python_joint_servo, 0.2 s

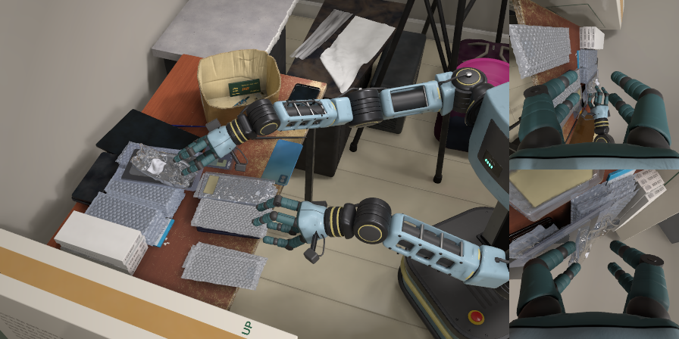R joints 81 20 -33 40 24 -49 -35, 824 -337 103, 91 -13 -40, 36 73 58, 45, tips 18 -32 130, 19 29 131, -19 29 131, -19 -29 131. L joints 98 11 -76 54 -103 36 10, 740 -42 167, 75 -58 -31, 25 -18 95, 45, tips 19 31 131, 19 -30 131, -19 -30 131, -19 30 131. Torso joints 367. Camera 991 575 1127, -23 -61 -76, -91 41 -5
right.servo_j([1.419, 0.343, -0.585, 0.700, 0.414, -0.850, -0.609])
right.gripper.move(0.045)
right.move_thumb(0.018, -0.032, 0.130)
right.move_index(0.019, 0.029, 0.131)
right.move_middle(-0.019, 0.029, 0.131)
right.move_ring(-0.019, -0.029, 0.131)
left.servo_j([1.707, 0.201, -1.323, 0.948, -1.790, 0.625, 0.174])
left.gripper.move(0.045)
left.move_thumb(0.019, 0.031, 0.131)
left.move_index(0.019, -0.030, 0.131)
left.move_middle(-0.019, -0.030, 0.131)
left.move_ring(-0.019, 0.030, 0.131)
torso.move(0.367)

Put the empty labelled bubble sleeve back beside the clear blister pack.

right.servo_j([1.364, 0.406, -0.571, 0.868, 0.418, -0.939, -0.578])
right.gripper.move(0.054)
right.move_thumb(0.018, -0.040, 0.130)
right.move_index(0.019, 0.031, 0.131)
right.move_middle(-0.019, 0.030, 0.131)
right.move_ring(-0.019, -0.030, 0.131)
left.servo_j([1.708, 0.199, -1.322, 0.946, -1.790, 0.626, 0.174])
left.move_index(0.019, -0.031, 0.131)
